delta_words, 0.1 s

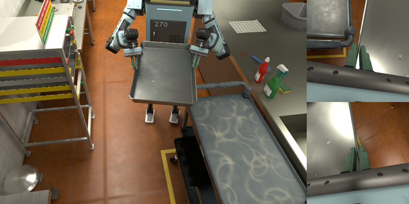R -90 932 1161, 13 77 -62, -97 22 7, 9. L 293 933 1192, -22 77 -60, -97 -21 8, 8. Base. Camera 2023, 2 73 68, 100 -3 0

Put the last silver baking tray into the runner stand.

R up 1 tipaway 0 close 8 L right 3 up 1 tipaway 0 close 8 B493527425
